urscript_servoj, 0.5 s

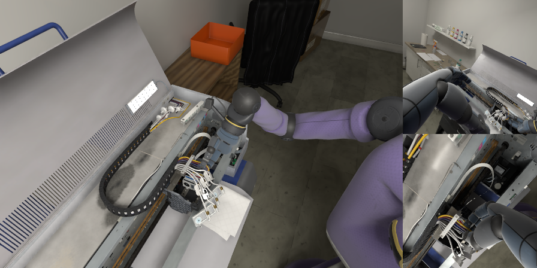R joints 24 45 11 120 60 -104 158, 487 -391 17, 76 52 -37, -19 -37 -91, 0, tips 18 34 104, 26 50 107, 7 50 107. L joints 87 29 -38 133 -117 89 -58, 395 31 273, 10 -88 -46, -99 -13 4, 83, tips 17 11 104, 26 -92 107, 7 -92 107. Torso joints 371. Camera 642 16 585, -23 -65 -72, -94 33 0
servoj([0.4183, 0.7786, 0.1982, 2.0902, 1.0385, -1.8184, 2.7575]) # right
rq_move(255) # right
set_thumb([0.018, 0.034, 0.104]) # right
set_index([0.026, 0.050, 0.107]) # right
set_middle([0.007, 0.050, 0.107]) # right
servoj([1.5148, 0.5143, -0.6599, 2.3290, -2.0469, 1.5531, -1.0194]) # left
rq_move(0) # left
set_thumb([0.017, 0.011, 0.104]) # left
set_index([0.026, -0.092, 0.107]) # left
set_middle([0.007, -0.092, 0.107]) # left
set_torso([0.371])

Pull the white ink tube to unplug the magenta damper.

servoj([0.4758, 0.8388, 0.1552, 2.0187, 1.1840, -1.8351, 2.8316]) # right
set_thumb([0.017, 0.032, 0.105]) # right
set_index([0.026, 0.047, 0.106]) # right
set_middle([0.007, 0.047, 0.106]) # right
servoj([1.5119, 0.5179, -0.6573, 2.3321, -2.0453, 1.5520, -1.0197]) # left
